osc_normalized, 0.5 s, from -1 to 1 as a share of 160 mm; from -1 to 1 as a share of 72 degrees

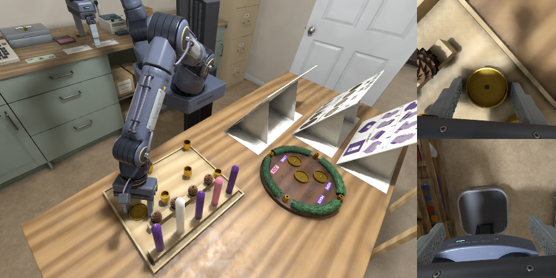R 373 -58 336, 0 0 -100, 0 -100 0, 110. L 558 478 23, 16 13 -98, 63 -78 0, 63. Base. Camera 667 812 643, -55 -46 -69, -70 71 9

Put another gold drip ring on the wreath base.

[0.000, 0.000, 0.000, 0.000, 0.000, 0.000, -1.00, 0.001, 0.001, 0.000, 0.001, -0.002, -0.004, 0.57, 0.000, 0.000, 0.000]
